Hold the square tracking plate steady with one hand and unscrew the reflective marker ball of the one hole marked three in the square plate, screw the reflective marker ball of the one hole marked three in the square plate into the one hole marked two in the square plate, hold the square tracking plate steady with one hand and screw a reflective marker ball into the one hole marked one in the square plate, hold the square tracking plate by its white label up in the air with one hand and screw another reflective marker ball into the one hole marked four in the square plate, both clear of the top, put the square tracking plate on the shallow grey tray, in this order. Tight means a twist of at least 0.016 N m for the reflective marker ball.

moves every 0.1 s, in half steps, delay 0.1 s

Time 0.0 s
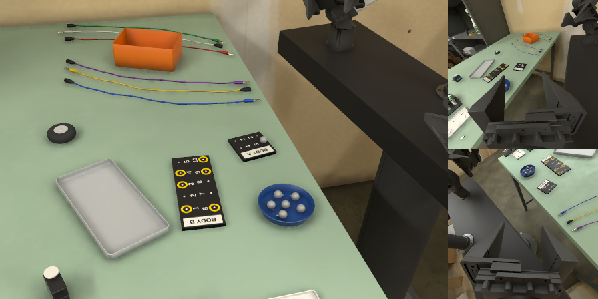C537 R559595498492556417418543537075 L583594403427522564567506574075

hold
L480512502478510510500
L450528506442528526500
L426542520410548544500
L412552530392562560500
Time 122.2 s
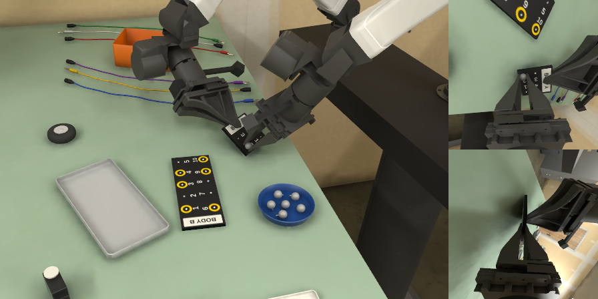C537 R514631447548545425528411464005 L520639434465588531435453560025

L524516504544382450500
L522514504552358442500
L524516504558344438500
L528518500560336432500
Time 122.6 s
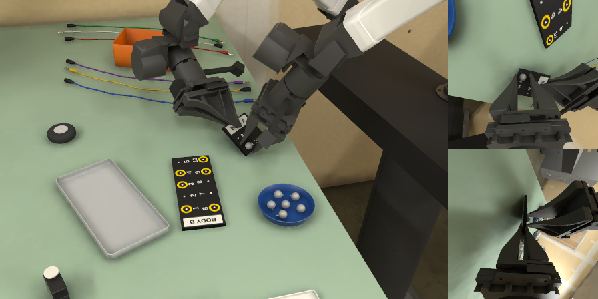C537 R514631447548545425528411464005 L520639434465588532409460509026

L528516500562334432500
L522514504564334432500
L518510504564336434500
L514508508566336434500
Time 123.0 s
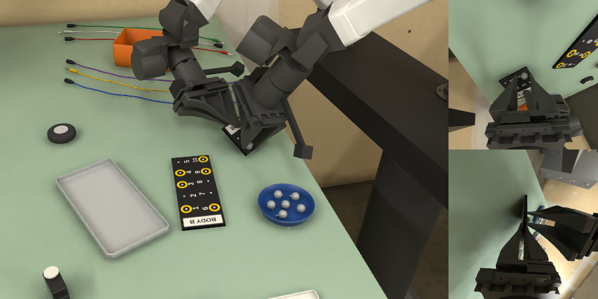C537 R514631447548545425528411464005 L520639434465588531422491437026

L508506514566338434500
L504506518566340436500
L500510518566340438500
L498510516568340438500
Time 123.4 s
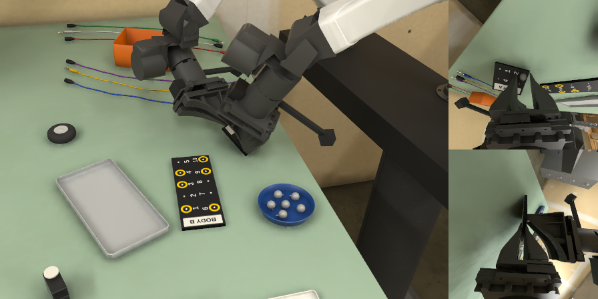C537 R514631447548545425528411464005 L520638434465588531484527405026

L488490516572340444500
L482472512574342448500
L482468510572346450500
L478462508566356456497
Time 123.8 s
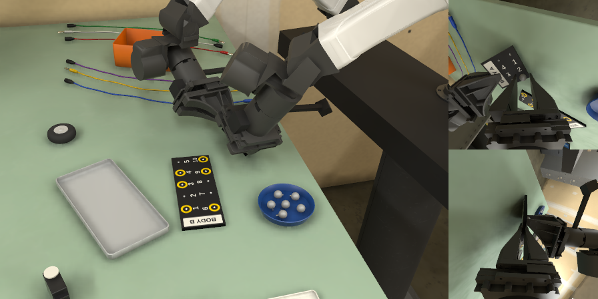C537 R514631447548545425528411464005 L521640434466589531556546431026

L480458508552386468500
L488468506538420478497
L492486506524452486500
L498500504512478492497
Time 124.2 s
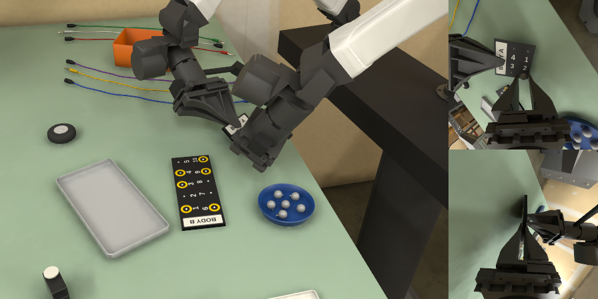C537 R514631447548545425528411464005 L520639434465588531585544472020

L506510502492522506500
L514520502474568518497
L518524498458608530500
L516524490446636538497
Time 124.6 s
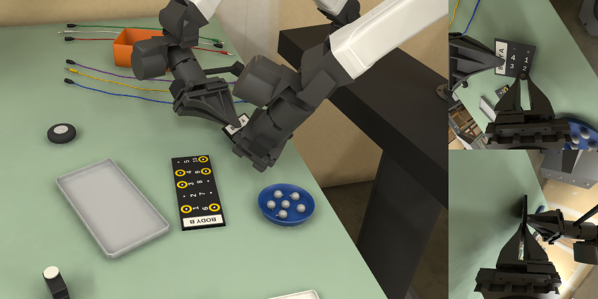C537 R514631447548545425528411464005 L520639435465588532577547457014

L514524488438652546500
L510524486434660550500
L506522484432664552500
L500518484430666554500
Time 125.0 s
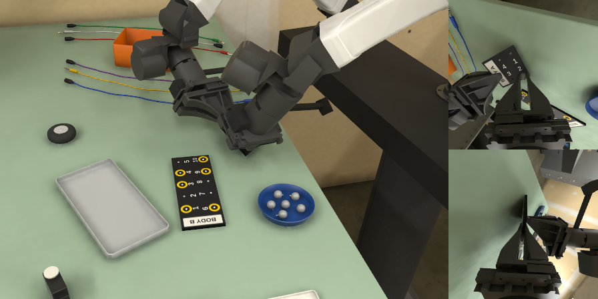C537 R514631447548545425528411464005 L520638434464588532521540411013

L490502486430664560500
L482484488428664566500
L478478492428662568500
L474476494428662570500
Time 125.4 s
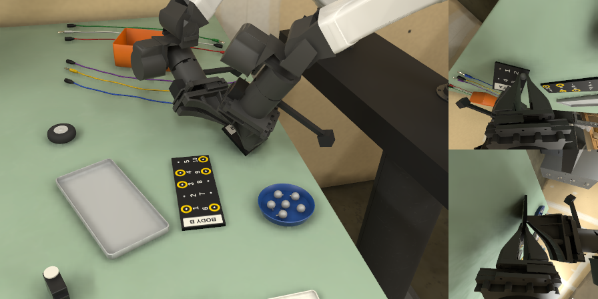C537 R514631447548545425528411464005 L520638434464588532447509415013

L470474498428662570500
L468472502428662570500
L468470506428664570500
L470470508430662570500
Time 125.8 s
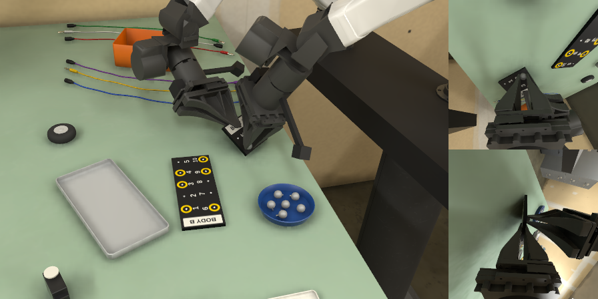C537 R514631447548545425528411464005 L520638434465588531408472474013

L472470512432660570500
L476472512438650566500
L484476506452618552500
L490480498470580536500
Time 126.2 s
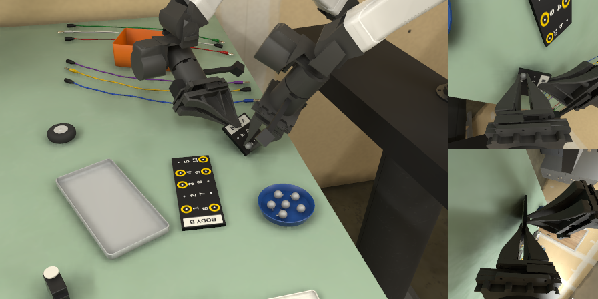C537 R514631447548545425528411464005 L520639434465588531423454544013

L492480496
L492480498492528516500
hold
hold
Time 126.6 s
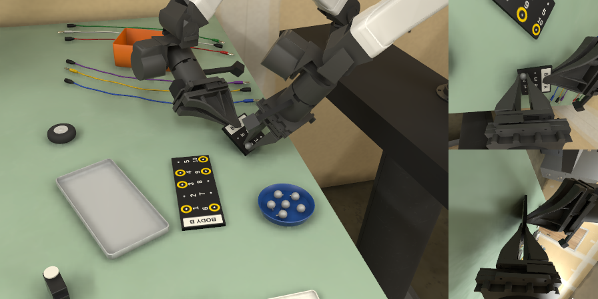C537 R514631447548545425528411464005 L520639434465588531437453561013

L504500498514466488513
L516516498526424468500
L522518500540386452500
L520516500548360444500
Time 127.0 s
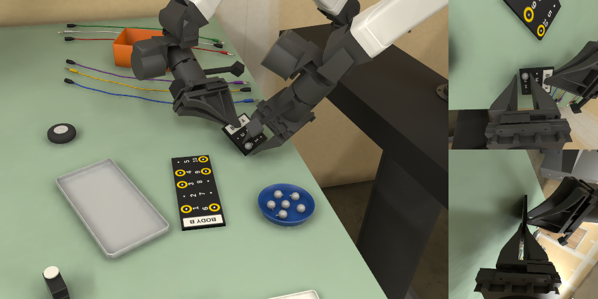C537 R514631447548545425528411464005 L520639434465588531423454544026

L522516502556344438500
L528518500562336434500
L528516500564334432500
L524514504564334432500
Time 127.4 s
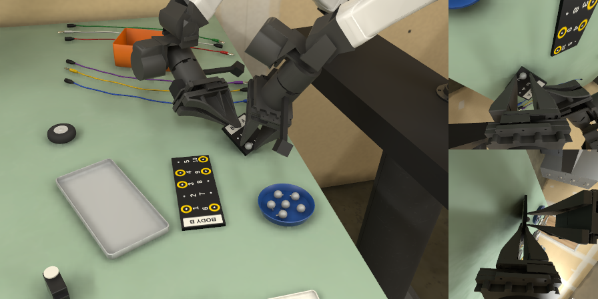C537 R514631447548545425528411464005 L520639434465588532408472474026

L516510504566332432500
L512508510566334434500
L508506516566336434500
L504506518568336434500
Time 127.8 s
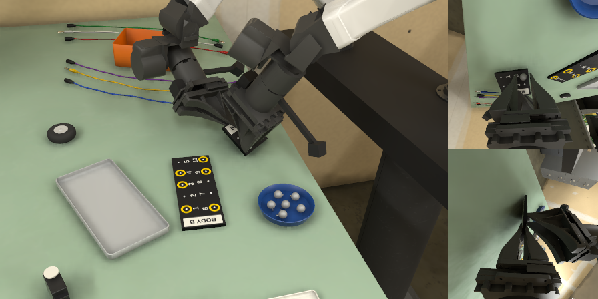C537 R514631447548545425528411464005 L520638434464588531448509415026

L500510518568338436500
L498510516568338438500
L488490514572340442500
L480472514574342448500
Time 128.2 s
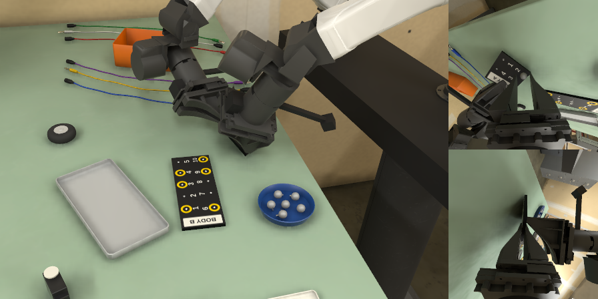C537 R514631447548545425528411464005 L519638434464588532521541411026

L480470510572344450500
L478464508568354454497
L482460506554384466500
L486468504538418478497
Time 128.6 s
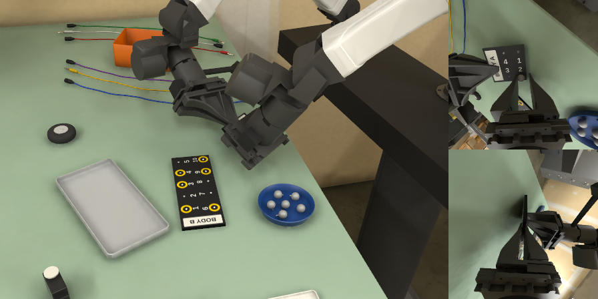C537 R514631447548545425528411464005 L520639434465588532581545463020

L492482504524450488500
L496496504512478494497
L506508504492524506500
L514516504474568518497
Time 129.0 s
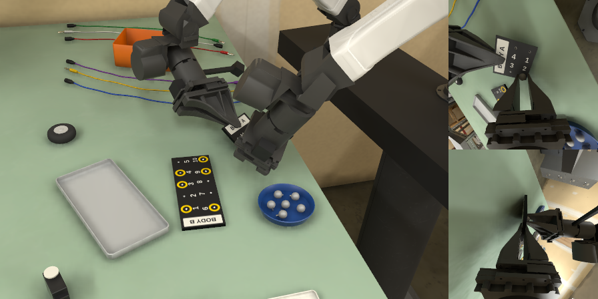C537 R514631447548545425528411464005 L520639435465588532585544473014

L518518500458608532500
L518522492446636540497
L516522488438652546500
L512522486434662550500
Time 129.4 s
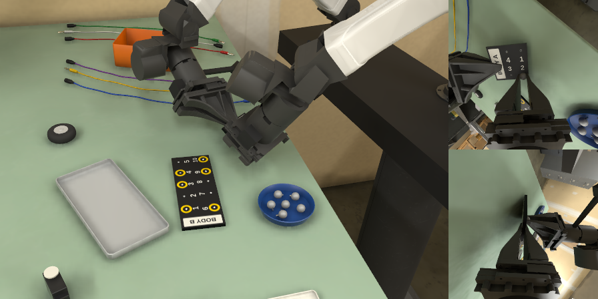C537 R514631447548545425528411464005 L520639435464588532555547431013

L506522484432666552500
L500518484430666554500
L492502486428664558500
L484484488428662564500
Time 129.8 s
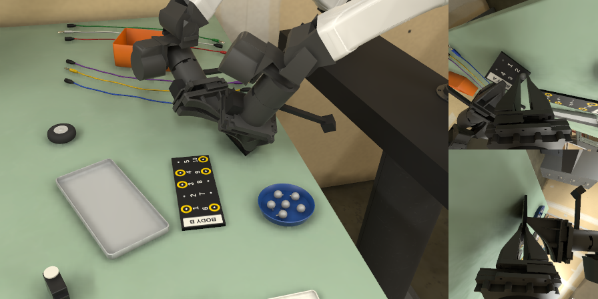C537 R514631447548545425528411464005 L520639434464588532483528405013

L480478490428662568500
L474476494428662570500
L472474498428662570500
L470472500428662570500
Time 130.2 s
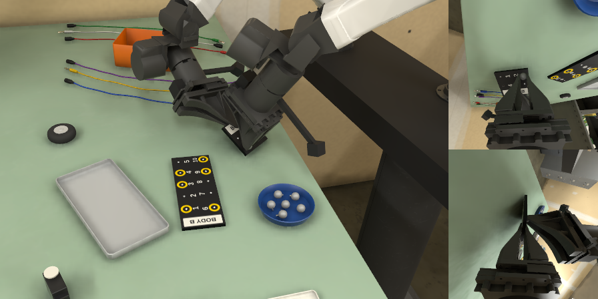C537 R514631447548545425528411464005 L520638434464588532421490439013

L470470504428662572500
L470470508430662572500
L472470512432658570500
L476470512436650564500
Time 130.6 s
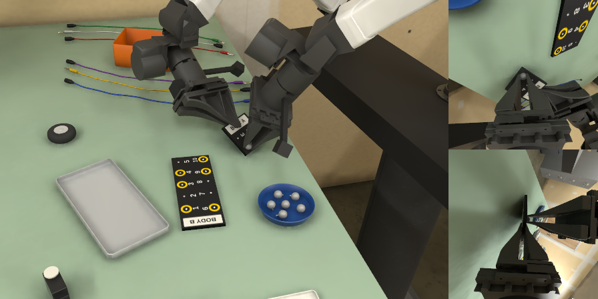C537 R514631447548545425528411464005 L520639434465588532409459511013

L482474504452618552500
L488478498468582536500
L488480496
L490478498
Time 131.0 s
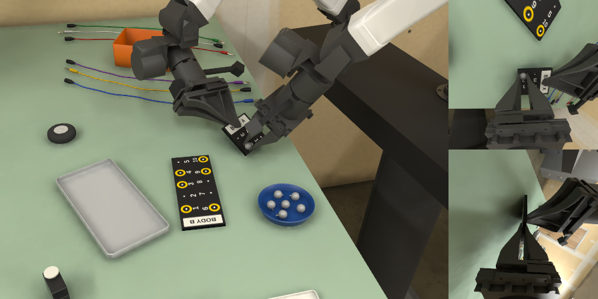C537 R514631447548545425528411464005 L520639434465588531433453557013

hold
hold
L502498498516466488513
L514516500530424468500
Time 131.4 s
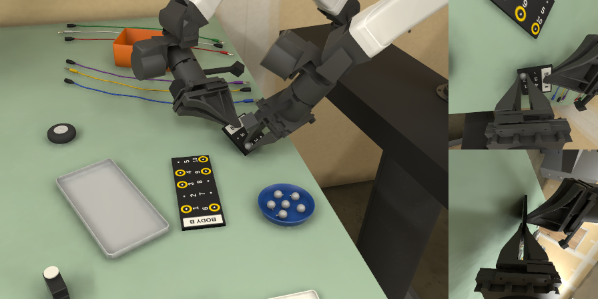C537 R514631447548545425528411464005 L520639434466588531436453561017

L522520502542384452500
L524518506550360444500
L524518502556344438500
L528516500560336434500
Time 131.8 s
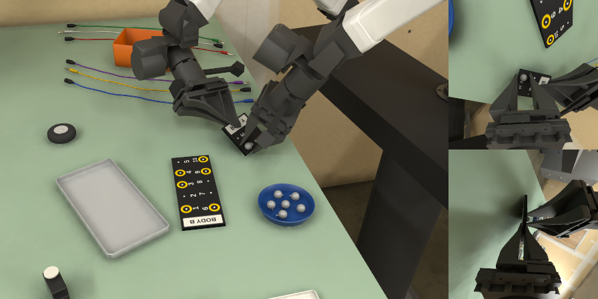C537 R514631447548545425528411464005 L520639434465588532409460510026

L526514500562334432500
L522512504564332432500
L516510504564332432500
L512508508564334434500
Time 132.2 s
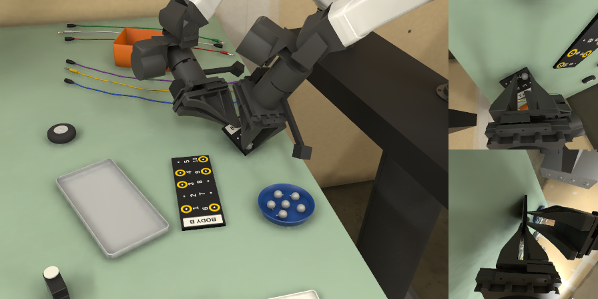C537 R514631447548545425528411464005 L520639434465588531422491438026

L510508514566336434500
L506506518566338436500
L502510518568338436500
L496510518568340438500
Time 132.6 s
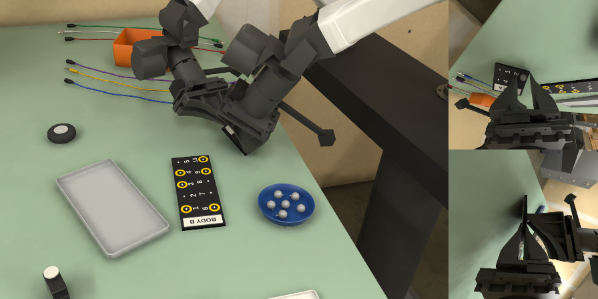C537 R514631447548545425528411464005 L520639434465588531484527405026

L486490516570340444500
L478470514572340448500
L482470510572344450500
L480464506568354454497
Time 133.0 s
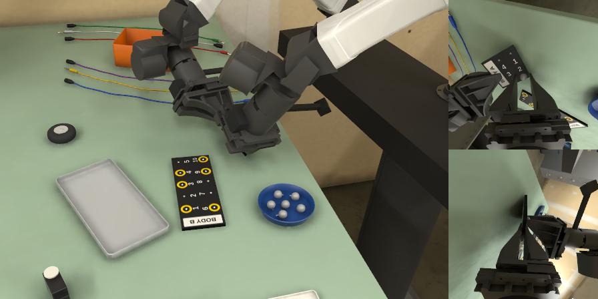C537 R514631447548545425528411464005 L520640434466588531556546431026

L482462504552384466500
L488470504538418478500
L492484504524450488497
L498496506512478494500
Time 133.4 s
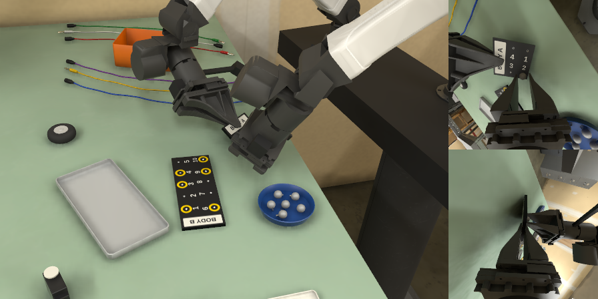C537 R514631447548545425528411464005 L520639434465588531587543475020

L506508506492524506497
L514516504474568518500
L518520498458608530497
L516522492446636538500
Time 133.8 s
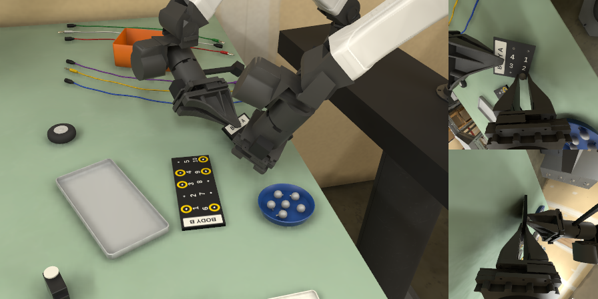C537 R514631447548545425528411464005 L520639435465588532578546458014

L516524488438654544497
L512524486434662550500
L506522484432666552500
L500518484430666554500
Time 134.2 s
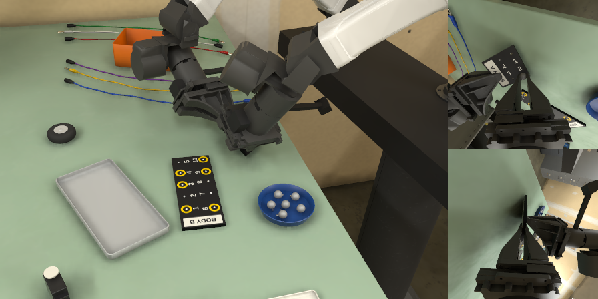C537 R514631447548545425528411464005 L520639435465588532521541411013

L492502486430666558500
L486486488428664564500
L480480492428662566500
L476476494428662570500
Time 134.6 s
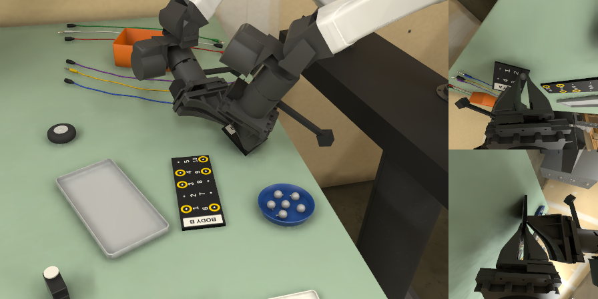C537 R514631447548545425528411464005 L520638434465588532448510415013

L472476498430662570500
L470474500430664570500
L468472504430664570500
L468470508430662570500
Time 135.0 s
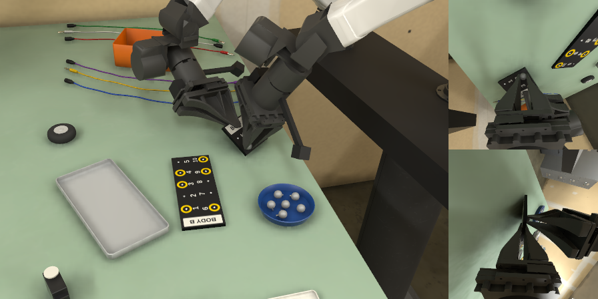C537 R514631447548545425528411464005 L520639434465588532408473474013

L472472512432658568500
L476472512436648566500
L484478504452618552500
L488482496470582538500
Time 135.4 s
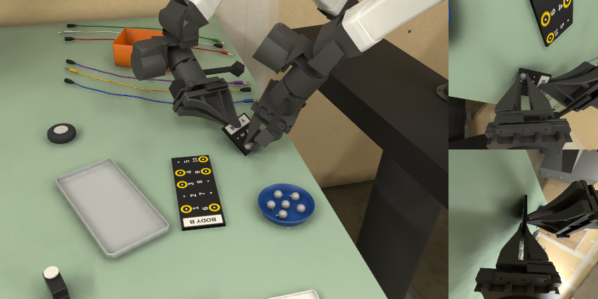C537 R514631447548545425528411464005 L520639434465588531426453548013

L490482494
L492480498492528516500
L492480498
hold
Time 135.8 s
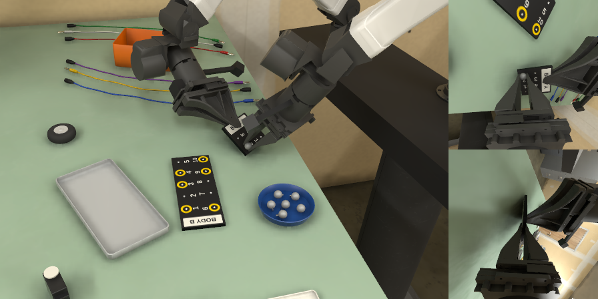C537 R514631447548545425528411464005 L520639434465588532436453561013

L494484498502498504513
L504498496512464488500
L516514496524424468500
L522516498538386454500
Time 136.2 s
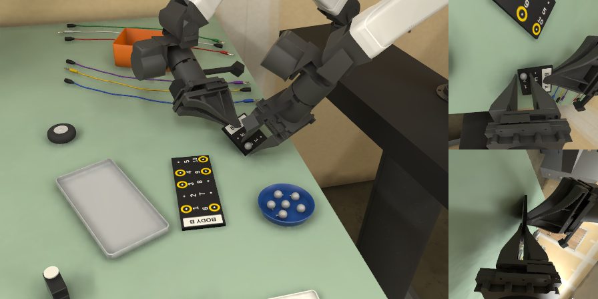C537 R514631447548545425528411464005 L520640434465588531430453554026

L520514500548360446500
L522516500556344438500
L528518498560336434500
L526516500562332432500
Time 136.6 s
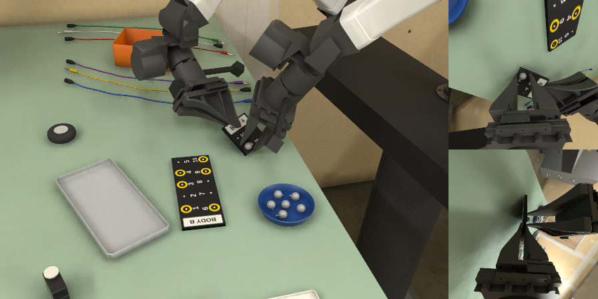C537 R514631447548545425528411464005 L520639434465588531407469482026

L522512504564332432500
L518510504566332432500
L512508510566334434500
L508506514566334434500
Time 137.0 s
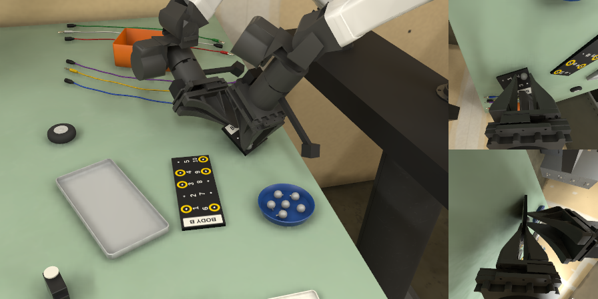C537 R514631447548545425528411464005 L520638434465588531434500425026

L504506518568336434500
L502510518568336436500
L498510516570336438500
L488492514572338442500
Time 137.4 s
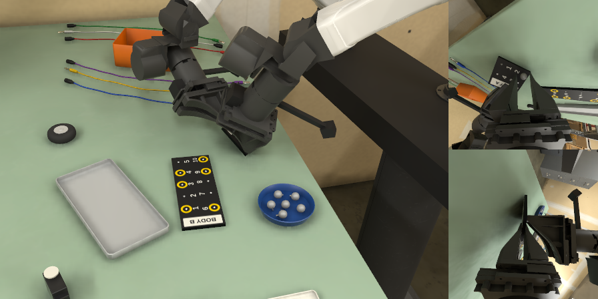C537 R514631447548545425528411464005 L520638434464588531504535406026

L480474512574340448500
L480468510572344450500
L476462508568354456497
L480460508554384468500
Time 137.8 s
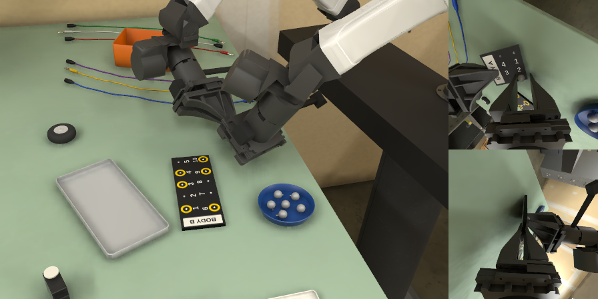C537 R514631447548545425528411464005 L520640434466589531571546446023

L486468506538418478497
L490482504524450486500
L496496504512478494497
L506508504494524506500
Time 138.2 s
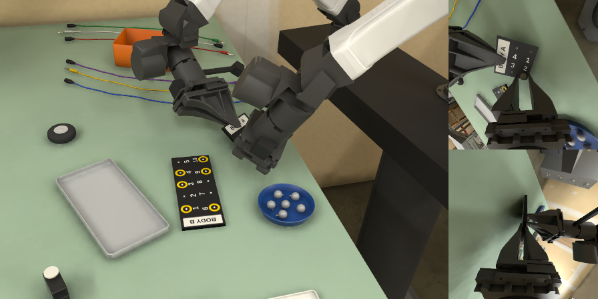C537 R514631447548545425528411464005 L520639434465588531588542478017

L516518504474568518497
L520520500458608530500
L518522492446636540497
L514522488438654546500
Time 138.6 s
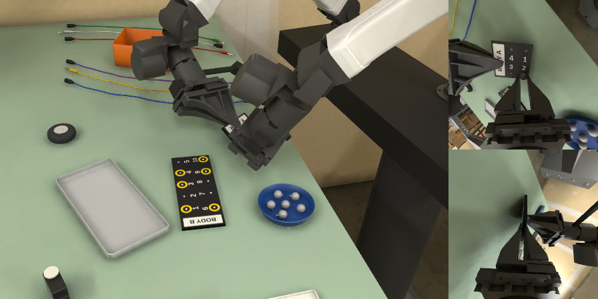C537 R514631447548545425528411464005 L520639435465588532564547440013

L510520486434664550500
L506520484432666552500
L500516484430668554500
L496500484430666558500
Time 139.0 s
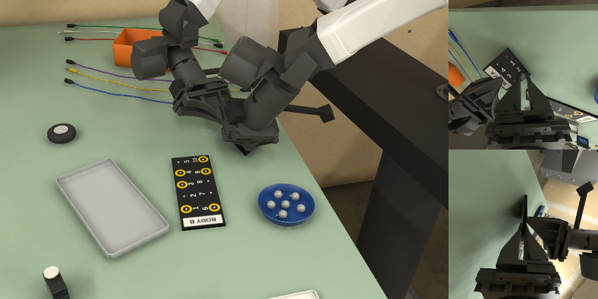C537 R514631447548545425528411464005 L520639435465588532504535406013

L490484486430664562500
L482476490428664566500
L474474494428664570500
L470472498428664570500
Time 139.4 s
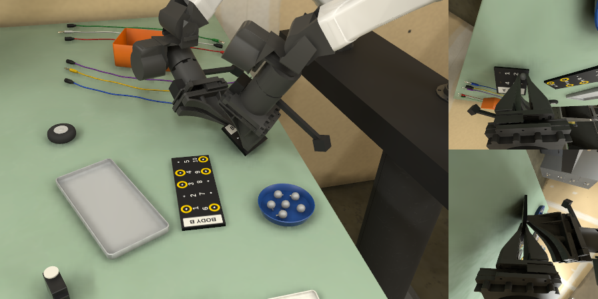C537 R514631447548545425528411464005 L520638434465588532434501425013

L468470502428664570500
L468468506428664572500
L468468510430664572500
L470468512432660570500
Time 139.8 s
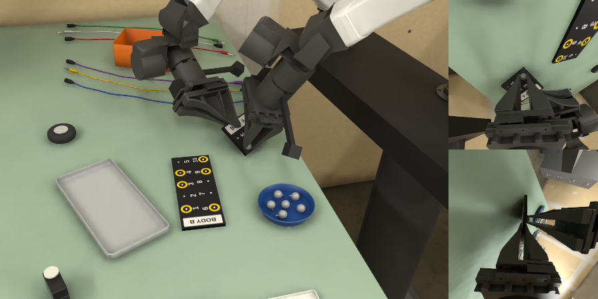C537 R514631447548545425528411464005 L520639434465588531406466492013

L476470512438650564500
L482474506454618552500
L488478498470582536500
L490480496
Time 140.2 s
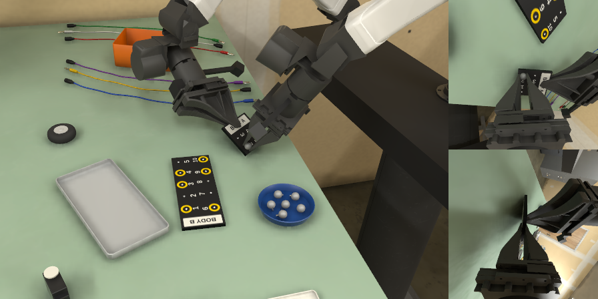C537 R514631447548545425528411464005 L519639434465588531431453555013

hold
hold
L504498502514468488513
L516514504530424468500
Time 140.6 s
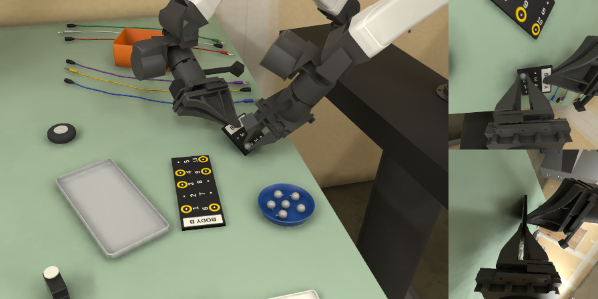C537 R514631447548545425528411464005 L519639434465588531435453560015

L524518506544384450500
L524516506552358442500
L524518504558344436500
L530518500562336432500
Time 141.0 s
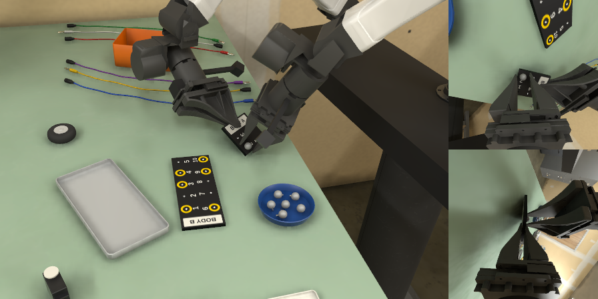C537 R514631447548545425528411464005 L519639434465588532409460509026

L528516500562334432500
L524512504564332432500
L516510506564332432500
L512506510564334434500
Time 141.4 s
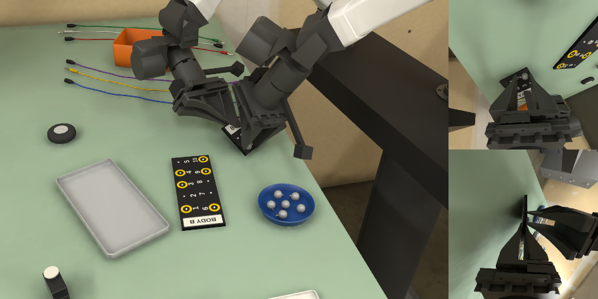C537 R514631447548545425528411464005 L520639434465588531429497430026

L508506516566336434500
L504506518566338436500
L500510518568338436500
L496510516568338438500
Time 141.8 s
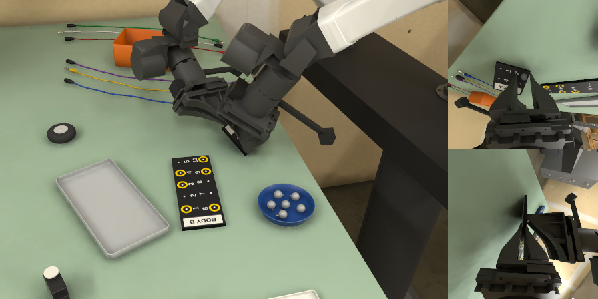C537 R514631447548545425528411464005 L520639434465588531486528405026

L486492514572338442500
L478474514574340448500
L480470510572344450500
L478464508566354454497
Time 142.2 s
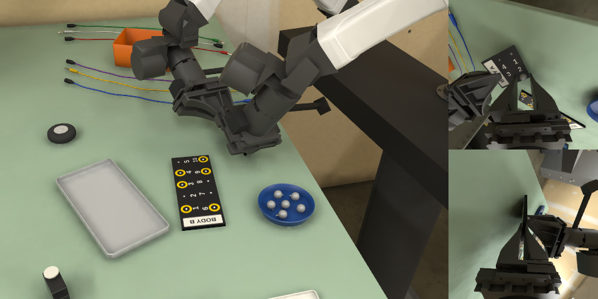C537 R514631447548545425528411464005 L520640434466588532558546433026

L482462506552384466500
L488470504538418478497
L492484504524450486500
L496498504512478494497
